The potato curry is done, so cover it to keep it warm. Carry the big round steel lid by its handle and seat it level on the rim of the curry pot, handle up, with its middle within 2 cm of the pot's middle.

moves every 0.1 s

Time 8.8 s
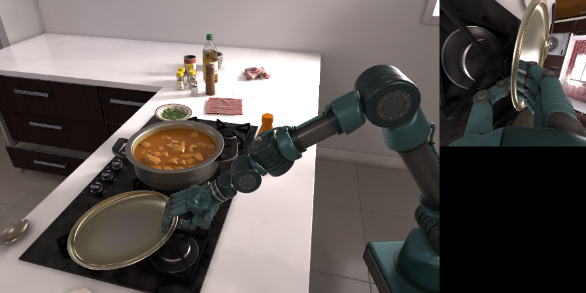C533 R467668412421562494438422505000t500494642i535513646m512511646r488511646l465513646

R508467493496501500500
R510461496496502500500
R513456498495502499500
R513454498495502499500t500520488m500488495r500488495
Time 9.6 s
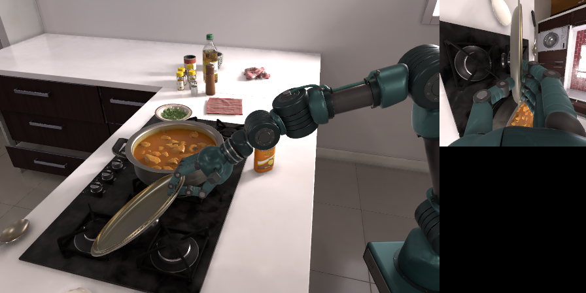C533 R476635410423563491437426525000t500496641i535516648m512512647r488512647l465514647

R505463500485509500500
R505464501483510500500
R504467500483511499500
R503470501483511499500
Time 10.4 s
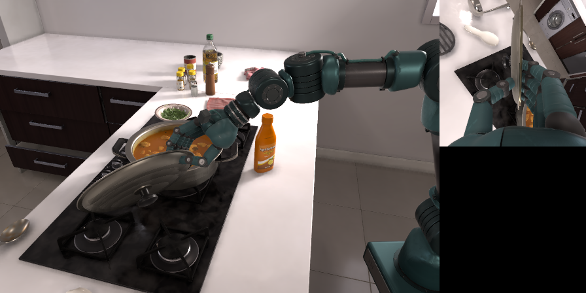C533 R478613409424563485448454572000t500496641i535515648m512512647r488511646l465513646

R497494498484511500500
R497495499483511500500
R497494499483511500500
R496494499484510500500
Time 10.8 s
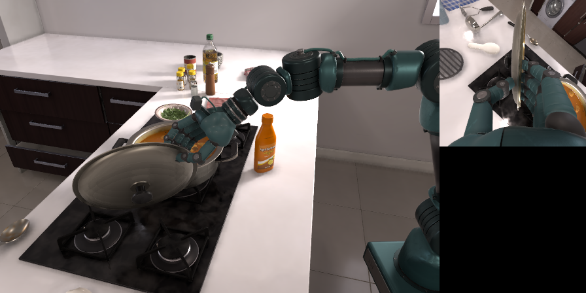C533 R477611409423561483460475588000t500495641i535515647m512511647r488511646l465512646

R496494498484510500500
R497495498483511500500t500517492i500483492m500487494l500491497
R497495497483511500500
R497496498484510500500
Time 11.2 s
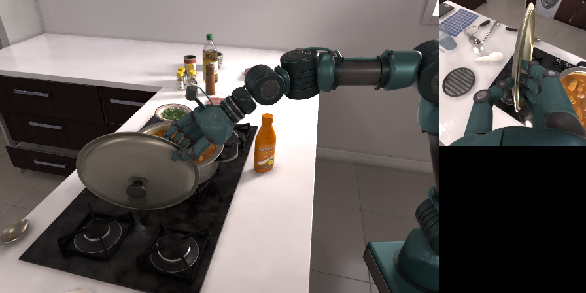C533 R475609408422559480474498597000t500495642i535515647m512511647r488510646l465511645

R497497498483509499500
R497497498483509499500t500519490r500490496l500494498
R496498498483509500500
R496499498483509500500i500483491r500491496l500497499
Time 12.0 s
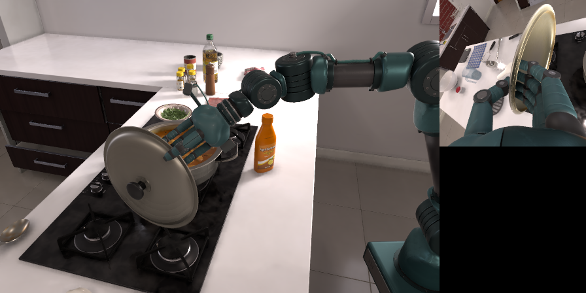C533 R472609406419552474501547588000t500493643i535514646m512511647r488509645l465509645

R497500498483508499500
R497499497483508499500
R497500498482508499500
R497501498482507499500
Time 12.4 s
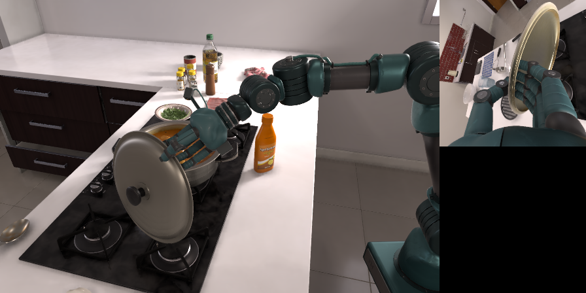C533 R470609405417548471512565575000t500493643i535514646m512511647r488509645l465510645

R497502499482506499500
R497503499482506498500
R497503498482507498500
R497503498482507498500
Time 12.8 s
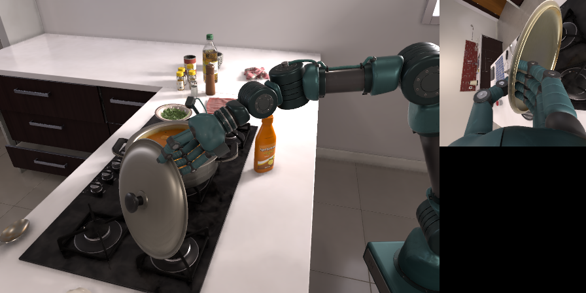C533 R469611404416543467523583550000t500493643i535513646m512511647r488510645l465511645

R497502498481507499500
R497502499481506499500t500521488i500486494m500487494
R498502498483505499500
R498502499486505499500
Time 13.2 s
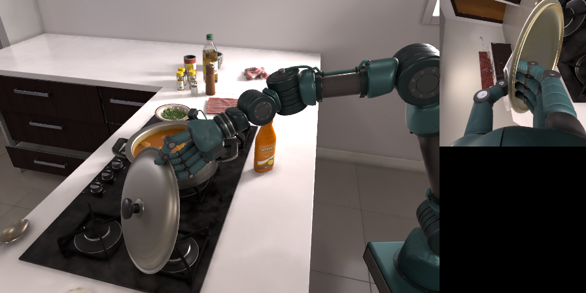C533 R467612403414536465529593524000t500493643i535513645m512511646r488510646l465512645

R499501499490504499500
R499500499493502500500
R500499499496501501500
hold
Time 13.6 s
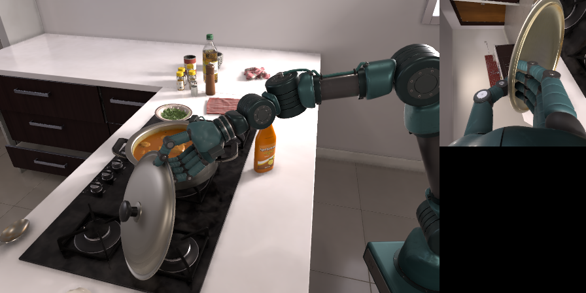C533 R467612403413534464532594513000t500493643i535512645m512511646r488511646l465512646

hold
Ri500488495l500492498
R500499501
R500502501
R500506501
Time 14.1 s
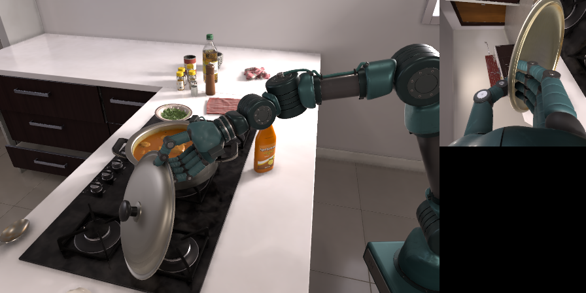C533 R467613403413534465531594513000t500493643i535512645m512511646r488511646l465512646

R499512501
R498516501
R500521503
R504523504
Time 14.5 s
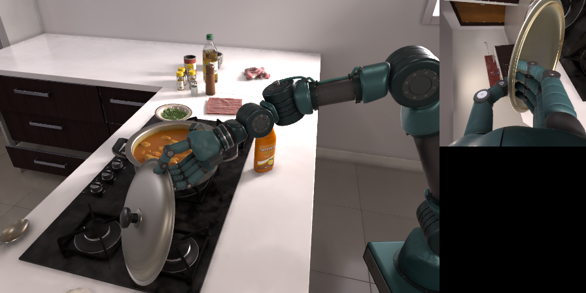C533 R467620404413534465531594513000t500493643i535512645m512511646r488511646l465512646

R510523506
R515522508
R521519510499500500500
R525520511
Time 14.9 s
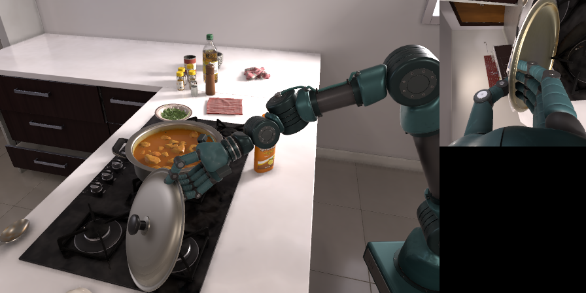C533 R472629407413534464531594513000t500494643i535512645m512510646r488511646l465513646

R526521511
R525524511i500490496r500489495l500490496
R524525510500500499500
R523525510501500498500
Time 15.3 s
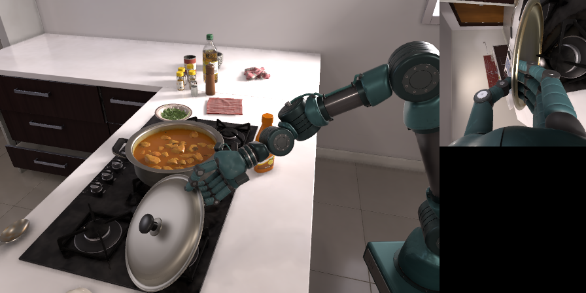C533 R483639411413534464531594512000t500494643i535512645m512510646r488511646l465513647

R522525509
R520526508
R517525507501500498500t500518490i500488495m500487494r500488495
R515525507502500497500t500514493i500490496m500490495r500490496l500491496
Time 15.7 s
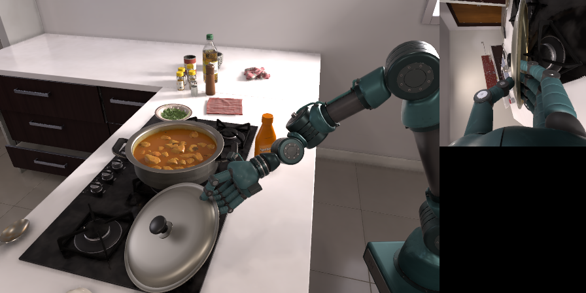C533 R491649414413535465533594513000t500495642i535514646m512511646r488512646l465514647

R512523506502500497500t500504498i500496498m500496498r500496498l500496498
R510522504501500497500t500499501i500499499m500499500r500499500l500499500
R508521502501500497500m500499500r500500499l500499500
R506521503501500496500t500498501i500497498m500499499r500499499l500499499
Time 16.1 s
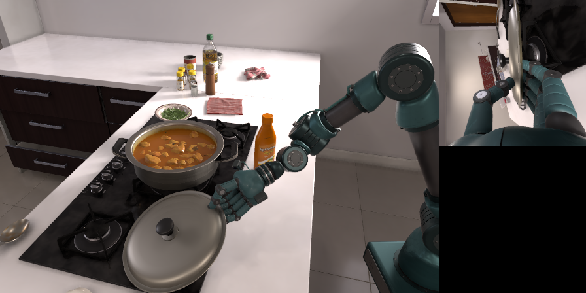C533 R495657416414537465535593514001t500495641i535518648m512514648r488514647l465517648

R505520503502500496500t500497501i500497498r500499498
R504520502502500496500t500495502i500498498m500499498r500499499l500499498
R504520501502500495500t500486504i500501498m500502498r500502499l500502498
R504520501502500494500i500497497m500498497r500498498l500497497
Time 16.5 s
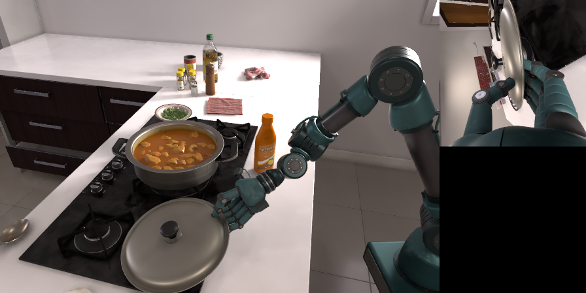C533 R497667417416542466539591515007t500494640i535522648m512519648r488519648l465521648

R503518501503500494500t500480505i500500498m500500498r500501498l500499497
R502517501503500494500t500479503i500504499m500504499r500506499l500503498
R501516501503500494500t500478501i500508499m500508499r500509499l500507498
R501515501503500494500t500489500i500507499m500507499r500507500l500507499
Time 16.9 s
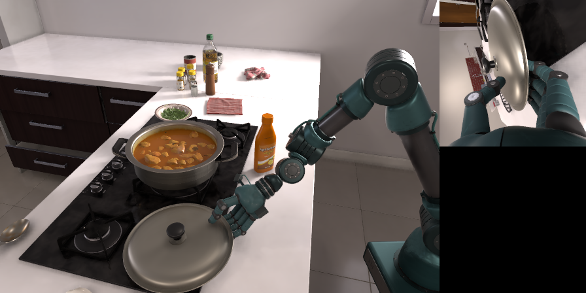C533 R498674418419549467545587518027t500476644i535524646m512521646r488522646l465522646

R501512500502500494500t500499500i500505500r500503501l500505500
R501509500502500495500t500504500i500503500m500502500r500500501
R501506500t500505500l500501501
R500504500i500498501m500498501r500498500l500498501
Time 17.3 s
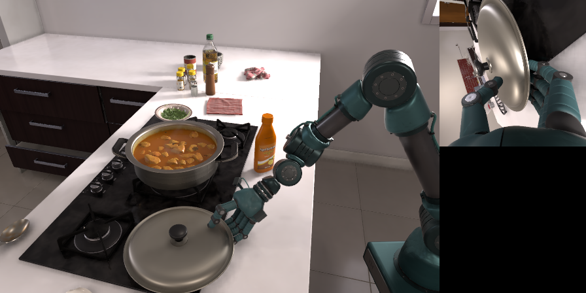C533 R499679418423555469551583521037t500471645i535530645m512527645r488526646l465528645

R500502500500500499500i500496501m500497501r500498500l500496501
Ri500495501r500498500l500495501
hold
Rr500499500
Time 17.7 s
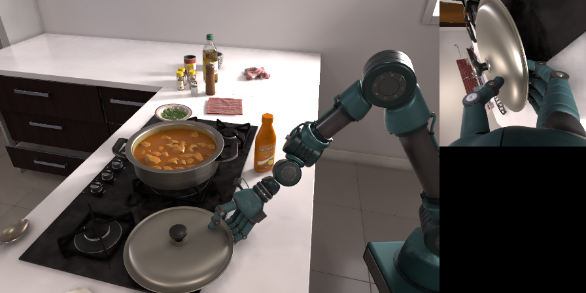C533 R499680418423556469552583521033t500474644i535526646m512524646r488524646l465525647

Rt500498500i500501500m500502500r500502500l500502500
Rt500495500i500504500m500504500r500504500l500505500
R501501500t500494500i500503500r500504500
R504501502t500496500i500502500r500503500
R508500503t500498500
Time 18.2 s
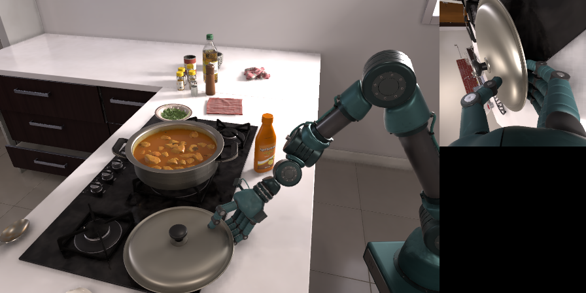C533 R499680418423556469552583521040t500469645i535528647m512528646r488528646l465528647

R513499505
R517499507
R519498509
R521496509501499500500
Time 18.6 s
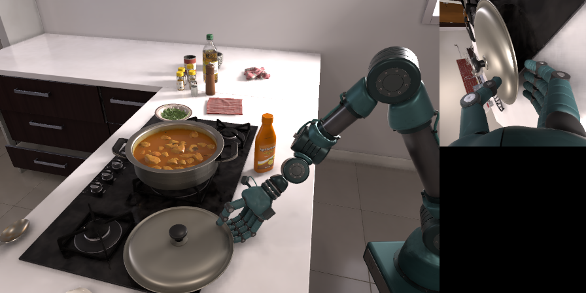C533 R506679421423556469552583521041t500469645i535528647m512528646r488528647l465529647

R518488507502498499500
R513478506504496499500t500499500i500502500m500502500r500502500l500501500
R506467503507493498500t500495500i500506500m500506500r500505500l500505500
R500461501510491497500t500492500i500509500m500509500r500508500l500508500
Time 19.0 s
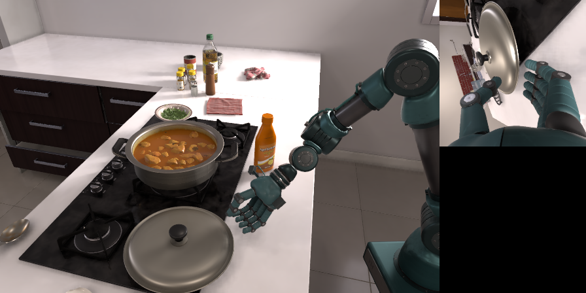C533 R512671423426559468552581529044t500468645i535530647m512530646r488530647l465530647

R494461497512489497500t500489500i500511500m500511500r500510500l500511500
R489468495513488497500t500488500i500511500m500511500r500511500l500511500
R483477492514488496500t500490500
R480487492514488496500
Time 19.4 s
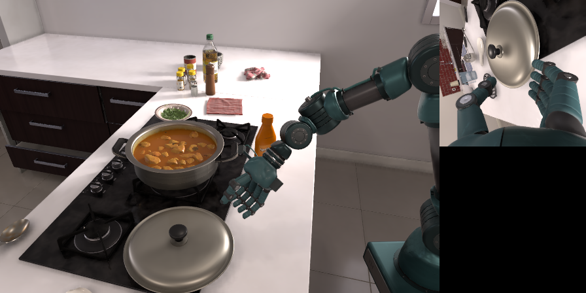C533 R509658422433567468549572548064t500459645i535541647m512541646r488541647l465541647

R479495491514487496500
R478498490514487497500
R477499489514488497500
R476500489514488497500
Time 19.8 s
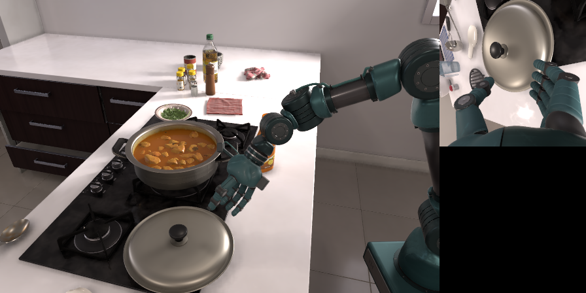C533 R500656418443577471542558570071t500455645i535543647m512543646r488543647l465543647

R477499489514488496500
R477499489514487496500
R477499489514487497500
R477500490514488497500
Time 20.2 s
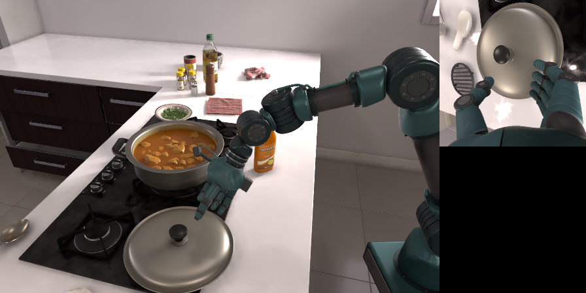C533 R490656414452585478530539587071t500454645i535543647m512543646r488543647l465543647

R478500489514488497500
R477500489514488497500
R477500490514488497500
R478500489513488496500
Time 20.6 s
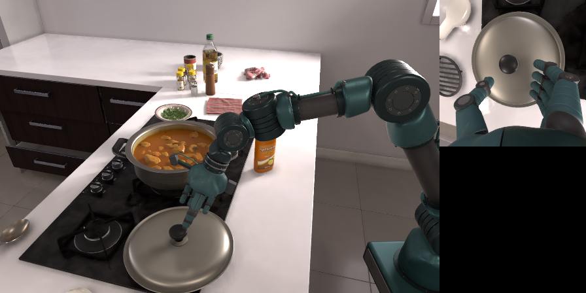C533 R480656409461591489513517598071t500454645i535543647m512543646r488543647l465543647

R481499490512489497500
R483499492511491498500
R488500494508493498500
R493501496504496499500
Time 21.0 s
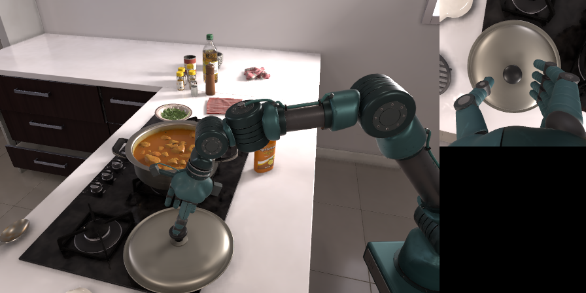C533 R473656406466594498499502600071t500454645i535543647m512543646r488543647l465543647

R497500498502498500500
R499500499
hold
hold
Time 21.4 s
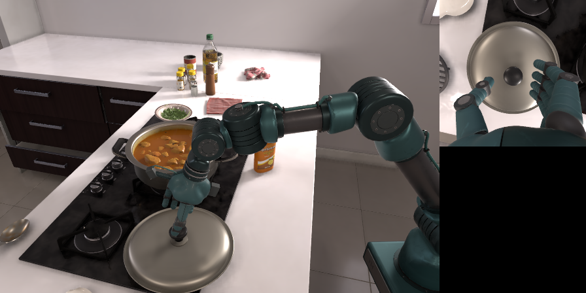C533 R472656405466594499498500600071t500454645i535543647m512543646r488543647l465543647

R500503500
R500507499
R500512499
R500517498
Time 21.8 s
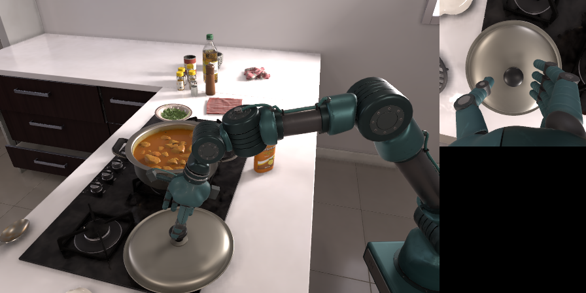C533 R472658405466594499498500600071t500454645i535543647m512543646r488543647l465543647

R500520498
R500522498
R500519499
R500516500
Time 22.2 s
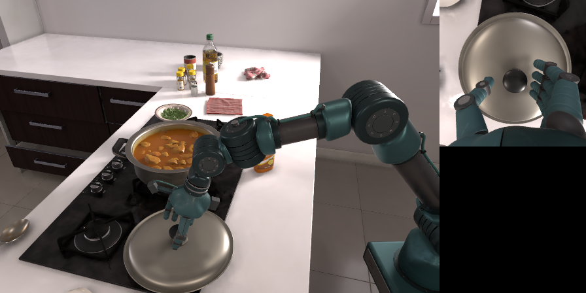C533 R472667404466594499498500600071t500454645i535543647m512543646r488543647l465543647

R500510500
R500506500
hold
R500502500
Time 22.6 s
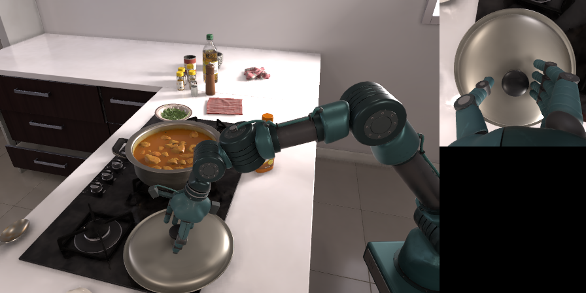C533 R472670404466594499498500600071t500454645i535543647m512543646r488543647l465543647

Rl500501500
Rt500503500i500496500m500496500r500496500l500497500
Rt500507500i500493500m500493500r500493500l500493500
Rt500510500i500490500m500490500r500490500l500490500
Rt500512500i500489500m500489500r500489500l500488500
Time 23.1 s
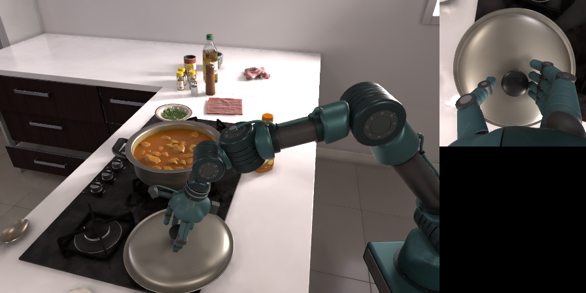C533 R472670404466594500498499600058t500460645i535536647m512536646r488536647l465539646

Rt500512500i500488500m500488500r500488500l500488500
Rt500512500i500488500m500488500r500488500l500488500
Rt500512500i500488500m500500501r500488500l500488500
Rt500513500i500488500m500503500r500488500l500488500
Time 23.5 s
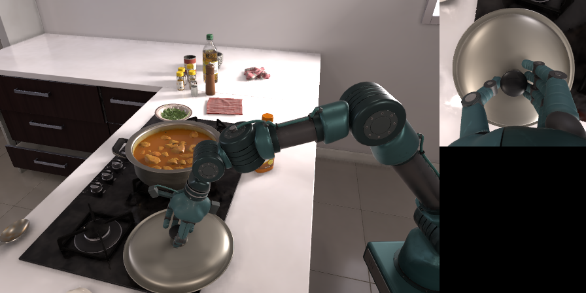C533 R472670404466594500498499600037t500471645i535522647m512530647r488524647l465527646

Rt500504500i500488500r500500499l500488500
Rt500499499i500495500r500501499l500488500
Rt500502499m500499500r500497499l500493501
Rt500515495i500498498m500494499r500490498l500501499
